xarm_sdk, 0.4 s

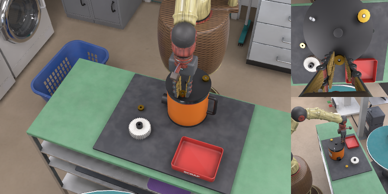R 607 -34 1083, 0 0 -100, 29 96 0, 25. Base. Camera 1472 -16 2124, -62 -12 -78, -10 99 -7
arm.set_servo_cartesian([607.3, -33.9, 1083.4, 179.9, 0.0, 163.2])
arm.set_gripper_position(160)
base.move(0.0, 0.0, 0.0)

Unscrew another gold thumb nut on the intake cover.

arm.set_servo_cartesian([606.8, -34.4, 1083.1, 179.8, 0.2, 165.2])
arm.set_gripper_position(226)
